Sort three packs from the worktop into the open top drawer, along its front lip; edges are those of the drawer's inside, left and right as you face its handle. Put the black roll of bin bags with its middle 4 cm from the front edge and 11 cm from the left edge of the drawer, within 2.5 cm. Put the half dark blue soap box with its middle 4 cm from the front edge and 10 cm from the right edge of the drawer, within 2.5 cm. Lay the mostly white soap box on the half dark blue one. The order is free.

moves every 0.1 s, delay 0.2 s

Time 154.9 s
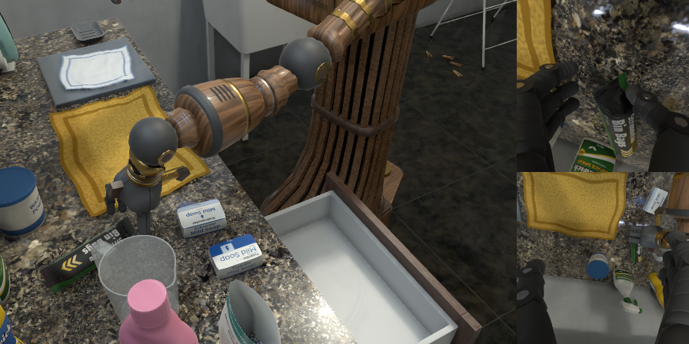C542 R436581459500600500567500426126t500425645i523574647m500574647r477574647e469552532 L438679413464593512547529417058t500538646i523462647m500462647r477462647e522625465

L488500487500487505500
L487501488500489505500
L490503492500492503500
L492503496499495502500
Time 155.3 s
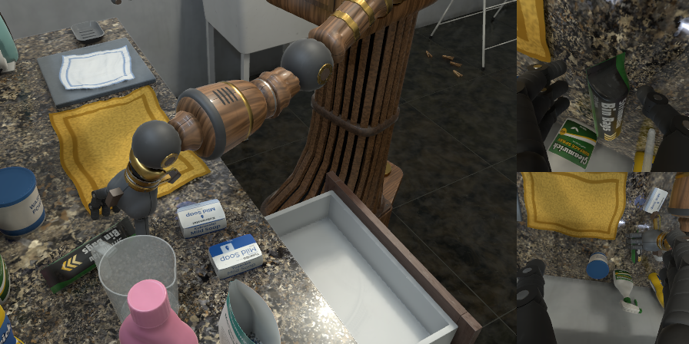C542 R436581459500600500567500426126t500425645i523574647m500574647r477574647e469552532 L434679407456590504561533428076t500548645i523454647m500454647r477454647e522625464

hold
L499500500
L500499500500500500500
hold
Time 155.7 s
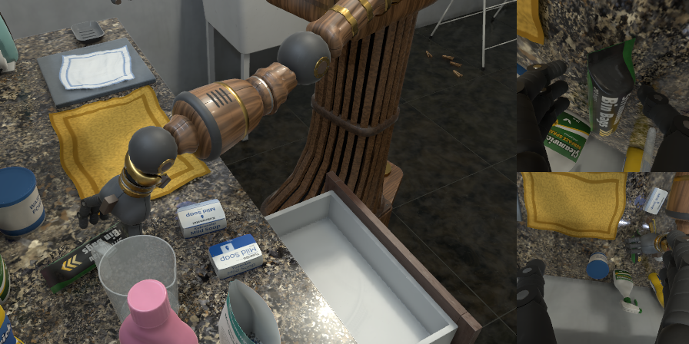C542 R436581459500600500567500426126t500425645i523574647m500574647r477574647e469552532 L430680405453588500566535433077t500548645i523454647m500454647r477454647e520621463

hold
L500501500t500495500i500503500m500503500r500503500
L500502500t500488500i500511500m500511500r500511500
hold
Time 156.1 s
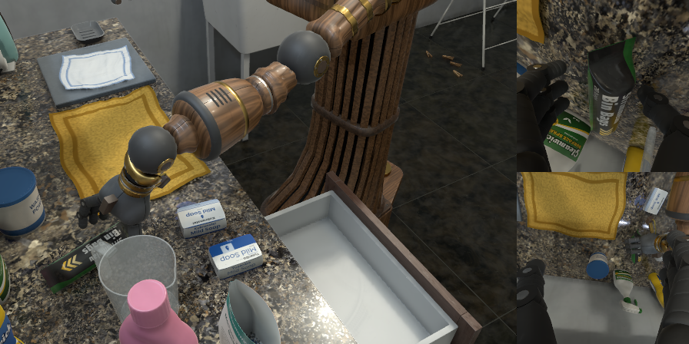C542 R436581459500600500567500426126t500425645i523574647m500574647r477574647e469551532 L430680405453588499566535433077t500548645i523454647m500454647r477454647e520621463

L500501500t500489500i500512500m500512500r500512500
L500501500t500489500i500512500m500512500r500512500
L500501501t500495500i500508500m500508500r500508500
Lt500498499i500500499m500500499r500500499
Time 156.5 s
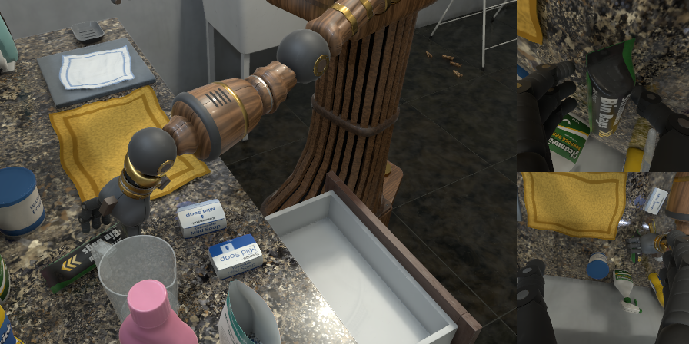C542 R436581459500600500567500426126t500425645i523574647m500574647r477574647e469552532 L430681404453588499566535433056t500538645i523464647m500464647r477464647e520620463

Lt500495498i500499499m500499499r500499499
Lt500489496i500502498m500502498r500502498
Lt500488497i500504499m500504499
Lt500486497i500509499m500509499r500508499
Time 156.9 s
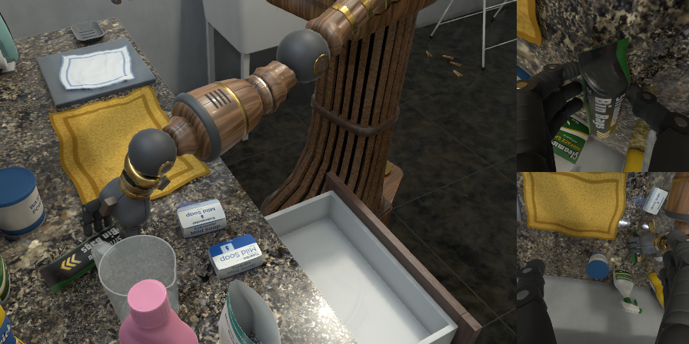C542 R436581459500600500567500426126t500425645i523574647m500574647r477574647e469552532 L430681405453588499566535433046t500534645i523470647m500470647r477470647e520620463

Li500510499m500509499
Lm500510498r500507499
L501498500t500487497m500509498
L501498500i500509498
Lr500505499
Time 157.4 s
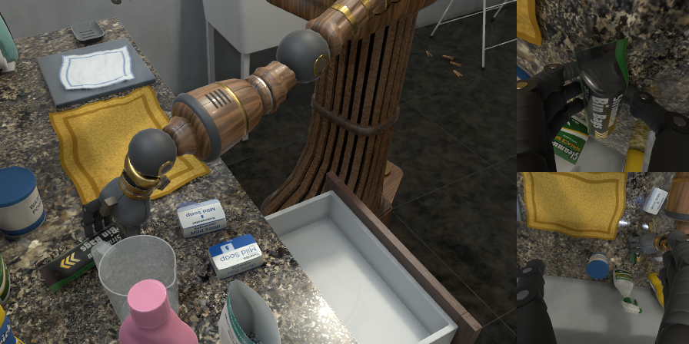C542 R436581459500600500567500426126t500425645i523574647m500574647r477574647e469552532 L430681405453588499566535433041t500530644i523470647m500471646r477472646e520620463

hold
hold
L504492502499502500500
L509486504499505500500
L514483506498508499500
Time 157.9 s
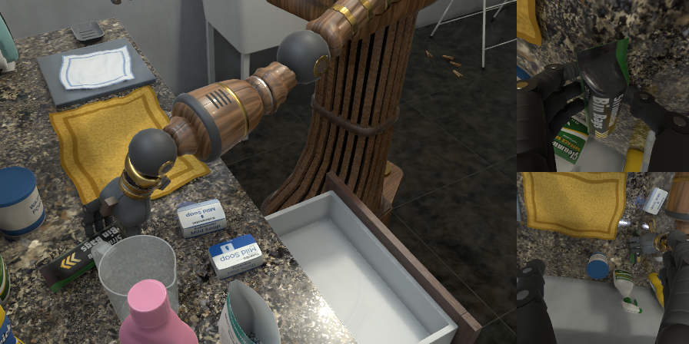C542 R436581459500600500567500426126t500425645i523574647m500574647r477574647e469552532 L430681405453588500566535433041t500530644i523471647m500471646r477473646e520620463

L518481507496510499500
L523481507495512499500
L527481507494514498500r500501500
L531482506494515498500t500485497m500509499r500503500
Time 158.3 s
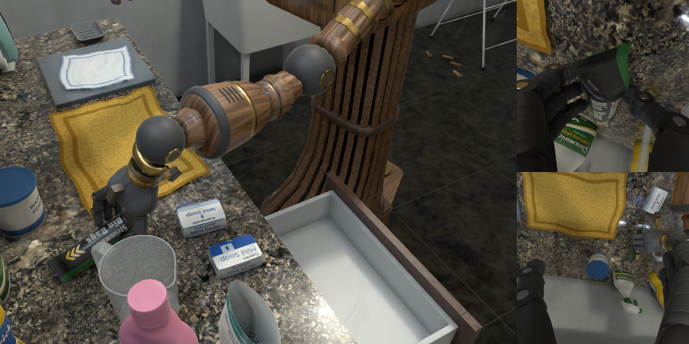C542 R436581458500600500567500426126t500425645i523574647m500574647r477574647e469552532 L436675407454589501559531425041t500530644i523471646m500471646r477476645e525630465

L535484504494515498500
L540486502493516499500
L543487500493517499500t500486496i500510498m500510497
L547490498493517499500t500485496i500512498m500512497r500502500
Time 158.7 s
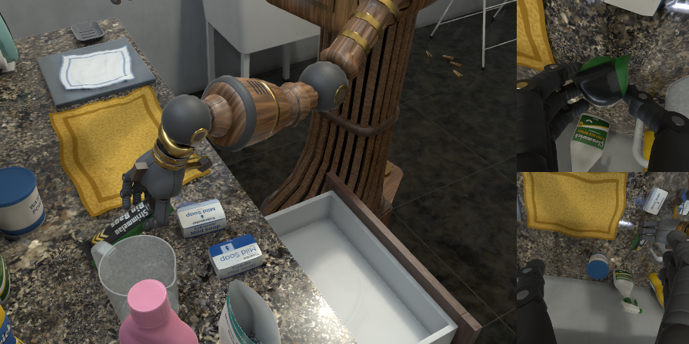C542 R436581459500600500567500426126t500425645i523574647m500574647r477574647e469552532 L449668409458591503542522412040t500529645i523471646m500471647r477479645e532640466

L549491496493518499500
L551493494493518499500
L553495492494518499500
L554497490495518500500t500486496i500510498m500510497
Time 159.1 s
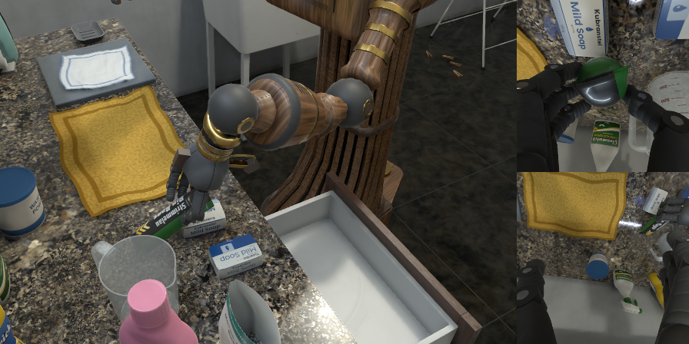C542 R436581459500600500567500426126t500425645i523574647m500574647r477574647e469552532 L469664409460592503518511402039t500528645i523472646m500471647r477481645e546647463

L554499489495518500500t500487496i500510498r500499500
L554501488496518500500
L553503487497518500500t500488497i500509499
L553505485497518500500
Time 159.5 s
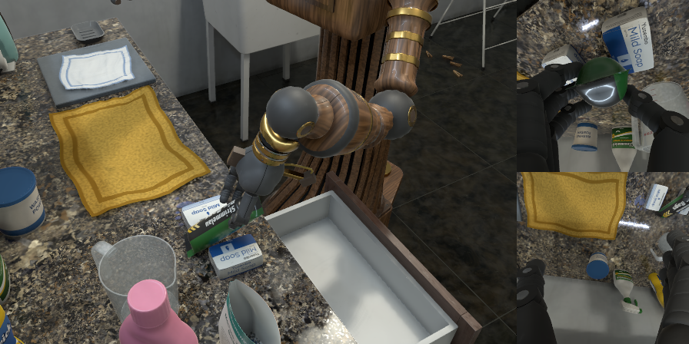C542 R436581459500600500567500426126t500425645i523574647m500574647r477574647e469552532 L492663405462592505491502400039t500528645i523472646m500472647r477481645e567649456

L552508484498519499500
L550511484499519499500
L548514483499518499500
L546517481500518498500
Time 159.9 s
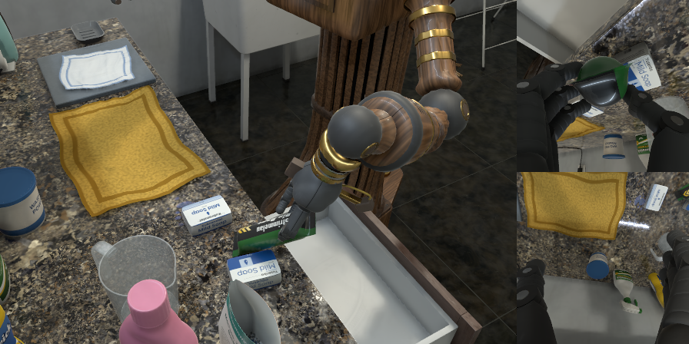C542 R436581459500600500567500426126t500425645i523574647m500574647r477574647e469551532 L513665400464593511467498406039t500529645i523472647m500472647r477480645e589644451

L544520481501518496500
L540523481501517495500
L537525482501517494500
L533526483502517494500i500512497m500509499r500502500
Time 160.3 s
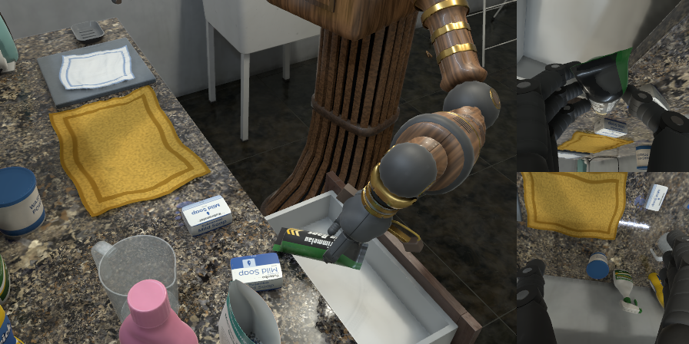C542 R436580459500600500567500426126t500425645i523574647m500574647r477574647e469551532 L534672393470593520442499419039t500529645i523471648m500472646r477480645e599639448

L530525483502516493500t500487496i500511497
L526521486503515493500t500489497i500511497
L523519490504514492500t500492498i500508498m500504499
L522524493505512491500t500495499i500508499r500499500
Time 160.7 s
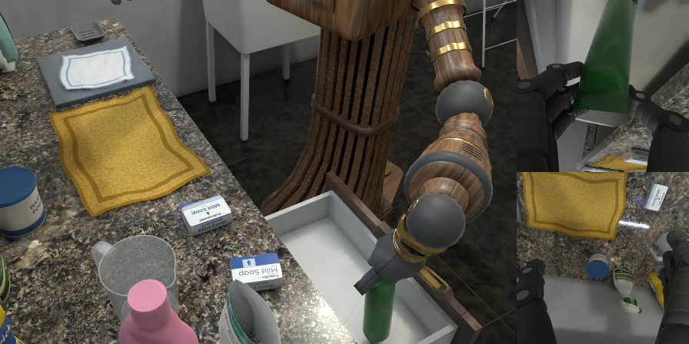C542 R436581458500600500567500426126t500425645i523574647m500574647r477574647e469551532 L552685384486594530422508438032t500526644i523473647m500476646r477480645e593636445

L518524495506511491500t500496500
L514520497506509492500
L510513500505507493500t500499501m500502500
Li500508499r500499501
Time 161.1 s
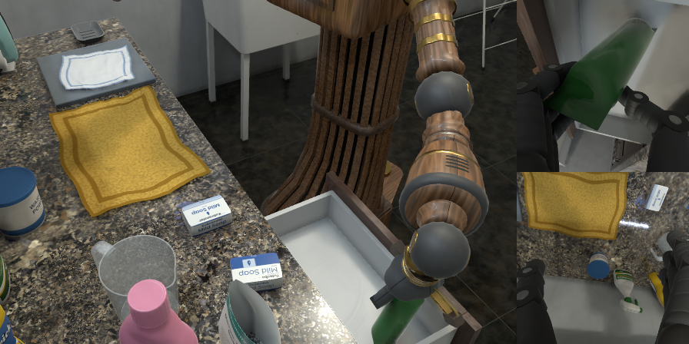C542 R436580460500600500567500426126t500425645i523574647m500574647r477574647e469551532 L561690381502593538413520455027t500522642i523469647m500477646r477480645e581630441

L502504503501501497500t500500501
Lm500499501r500498501
Lt500500501i500505499
L501505499499499498500t500501501m500498500r500498500
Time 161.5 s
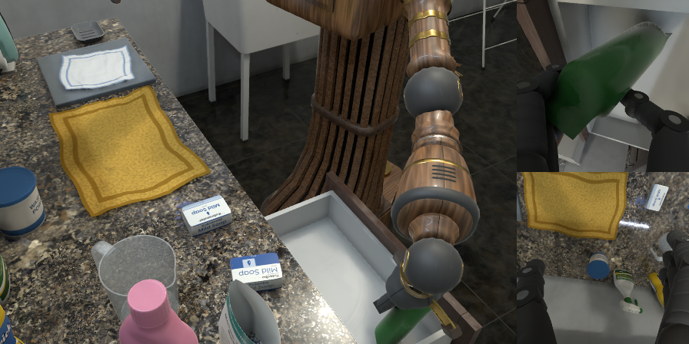C542 R436580459500600500567500426126t500425645i523574647m500574647r477574647e469552532 L564692381509590542411526462027t500523643i523472647m500479646r477479646e576626439

L501505503496499497500t500502501i500504500
L501505509493499496500
L500505513490499496500t500501501
L499506514489499496500t500498500i500505499m500501500r500501500
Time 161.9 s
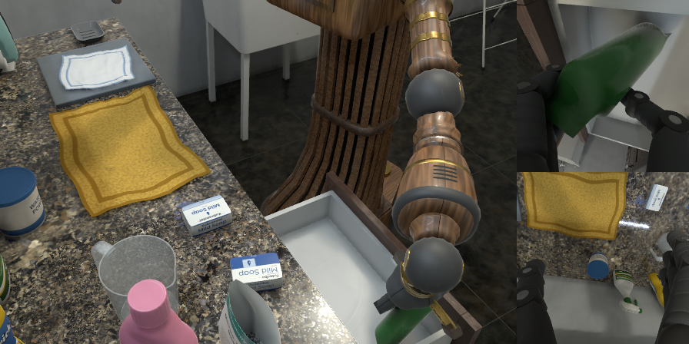C542 R436581459500600500567500426126t500425645i523574647m500574647r477574647e469552532 L564692381509591540411526461029t500524643i523472647m500477646r477477646e578629440

L499506512490499497500t500497500i500506499
L499505509493499498500
L499503505496499498500m500501500r500501500
Lt500498500
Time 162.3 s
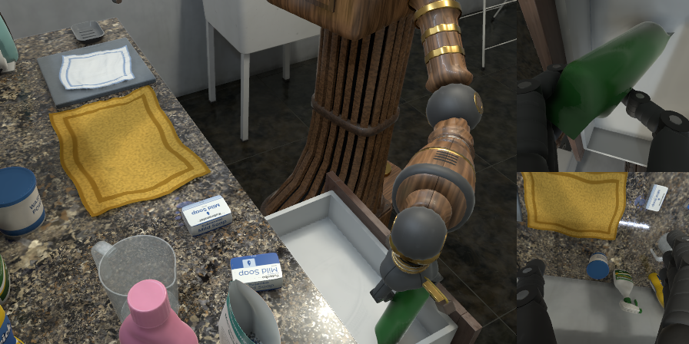C542 R436580459500600500567500426126t500425645i523574647m500574647r477574647e469552532 L563693385512596527412523458030t500525644i523473647m500477646r477477646e592641449

Lt500499500i500504499
Lm500499500r500499500
L500502500500499500500t500500501i500503499
L500502500498499503500t500504501i500499500m500495501r500495501
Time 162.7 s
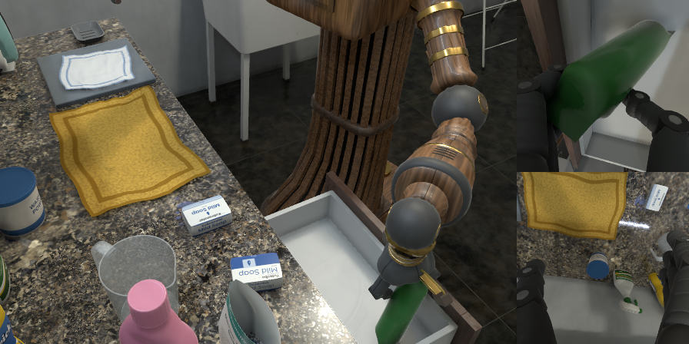C542 R436581459500600500567500426126t500425645i523574647m500574647r477574647e469552532 L563694387514597522413522457029t500525644i523474647m500478646r477478646e595642450

L500501499495500507500t500511501i500492500m500488501r500488501
L500500498492500508500t500516500i500487500m500484500r500484500
L501498498490499507500t500514500i500487500m500486500r500486500
L501497497489498505500i500489500
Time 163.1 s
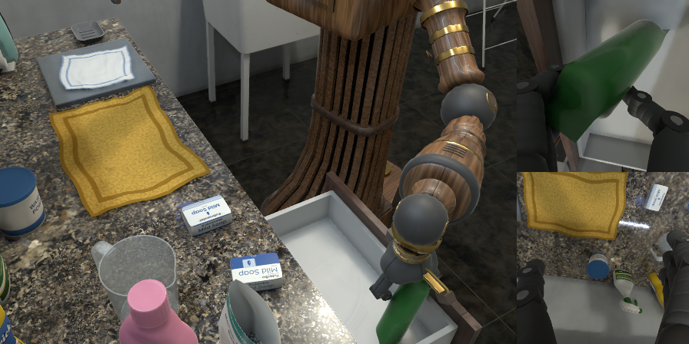C542 R436581459500600500567500426126t500425645i523574647m500574647r477574647e469552532 L563694387509598519412516456036t500528645i523472647m500474647r477474647e599642451

L501497496488498504500i500495500
L501498496489498502500i500499500
L502498497491498500500i500501500
L502498497494499499500
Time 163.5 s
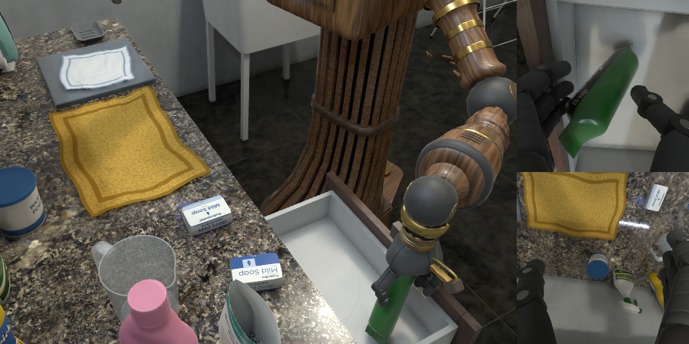C542 R436580459500600500567500426126t500425645i523574647m500574647r477574647e469552532 L564694385500600500412500452063t500541645i523458647m500460647r477459647e612640454

L501498498497499499500i500501500
hold
hold
Lr500501499
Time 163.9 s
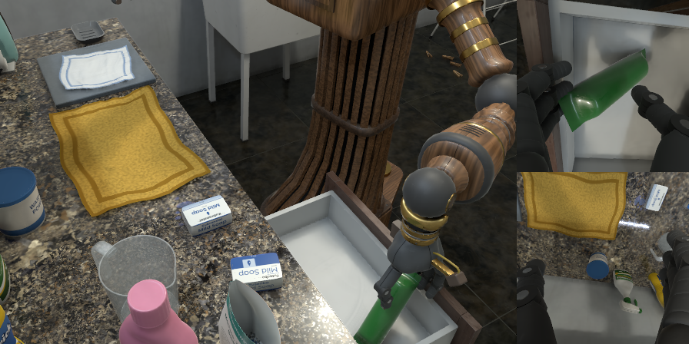C542 R436581459500600500567500426126t500425645i523574647m500574647r477574647e469552532 L564693383501600492413497451064t500541645i523459647m500459647r477459647e616639455

Lr500502499
hold
L498499500499498501500
L495500499497496502500r500501500
L494502500496494503500
L494503502496493504500
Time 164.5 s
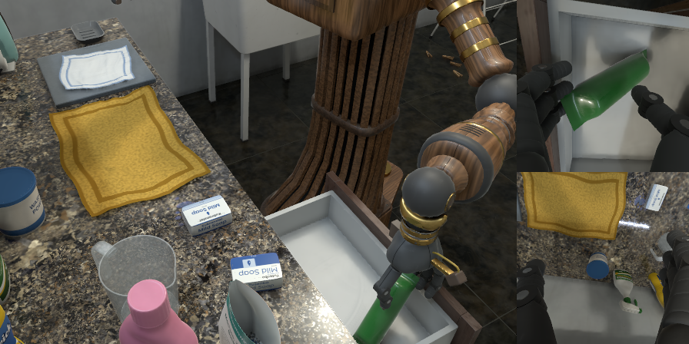C542 R436581459500600500567500426126t500425645i523574647m500574647r477574647e469552532 L564693383501600492414497450064t500541645i523459647m500459647r477460646e616639455

L495505504496492504500
L495506505495491504500
L495507507494490504500
L494507508493490504500
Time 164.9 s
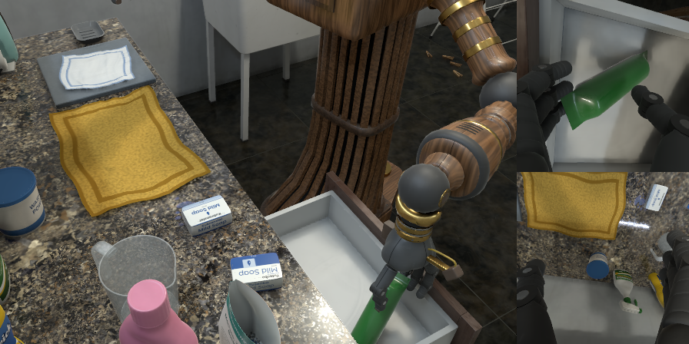C542 R436581459500600500567500426126t500425645i523574647m500574647r477574647e469552532 L561695384496599484421488440064t500541645i523459647m500459647r477460646e619639457

L493509509493489504500
L493510509493489504500r500502501
L492510509492489504500
L491510508492490504500
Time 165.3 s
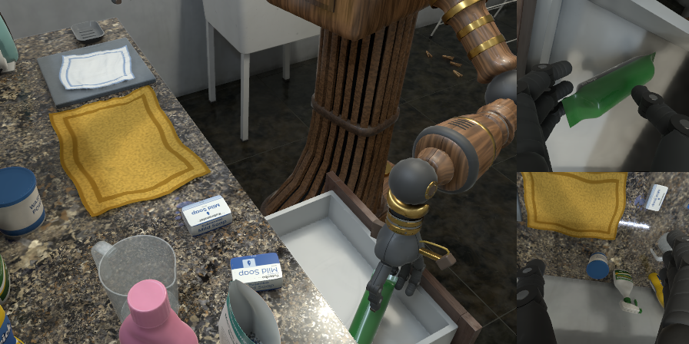C542 R436581459500600500567500426126t500425645i523574647m500574647r477574647e469552532 L558699387494596473432476430064t500541645i523459647m500459647r477460646e623641461

L491511508493490503500
L492511507493491502500
L492511506494492502500
L493509504495493501500r500501499
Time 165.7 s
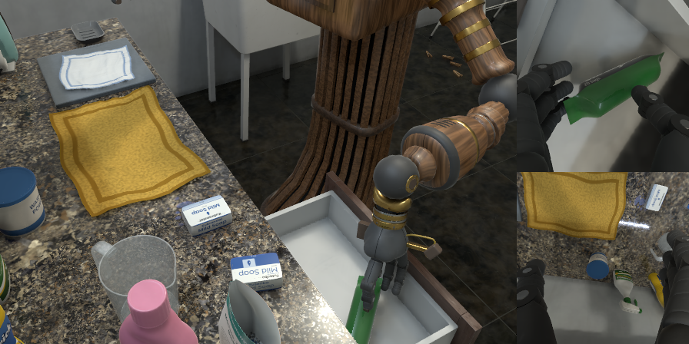C542 R436581459500600500567500426126t500425645i523574647m500574647r477574647e469552532 L554704390494592461445465424064t500541645i523459647m500459647r477460647e624646467

L496508502496496501500
L499506501496499501500r500500499
L501504501r500499500
hold
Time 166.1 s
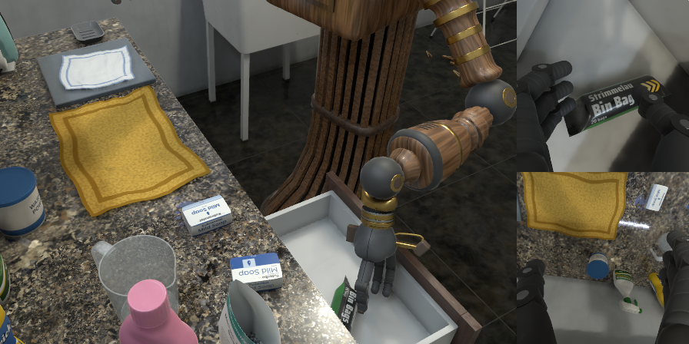C542 R436581459500600500567500426126t500425645i523574647m500574647r477574647e469552532 L552707391496589455452459423064t500541645i523459647m500459647r477462647e620653472

Lr500499500
hold
hold
hold
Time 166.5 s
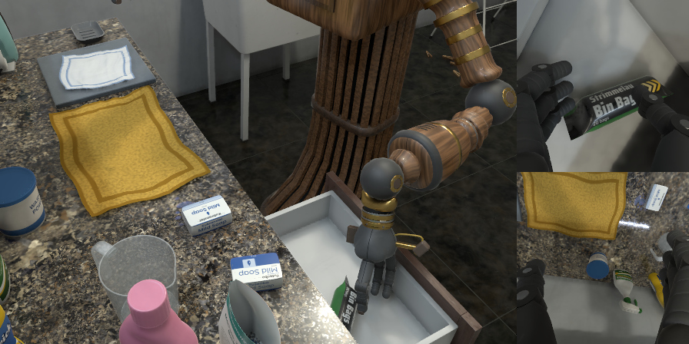C542 R436581459500600500567500426126t500425645i523574647m500574647r477574647e469552532 L552708391495588453452457424064t500541645i523459647m500459647r477461647e621654473

L500500500
hold
L500500500
hold
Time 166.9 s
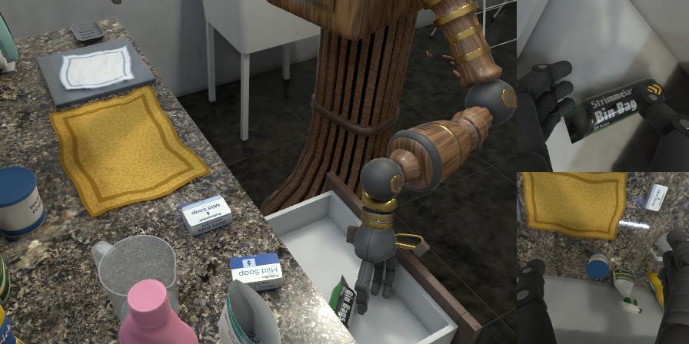C542 R436581459500600500567500426126t500425645i523574647m500574647r477574647e469552532 L552709391495588453452457424064t500541645i523459647m500459647r477460646e621654473

hold
hold
hold
hold
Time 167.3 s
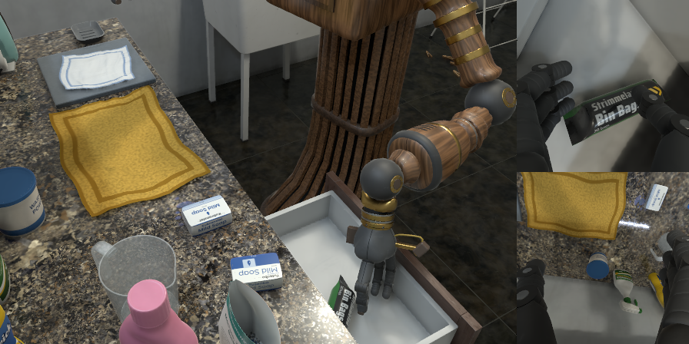C542 R436581459500600500567500426126t500425645i523574647m500574647r477574647e469552532 L552709391495588453452457424064t500541645i523459647m500459647r477460646e621654474

hold
hold
hold
hold
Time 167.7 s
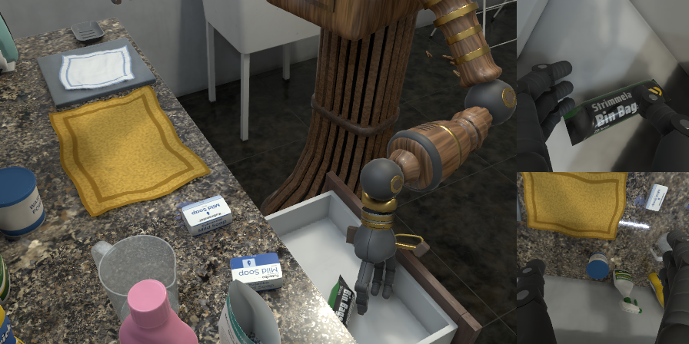C542 R436581459500600500567500426126t500425645i523574647m500574647r477574647e469552532 L552709391495588453452457424064t500541645i523459647m500459647r477460646e621654474

hold
hold
hold
hold
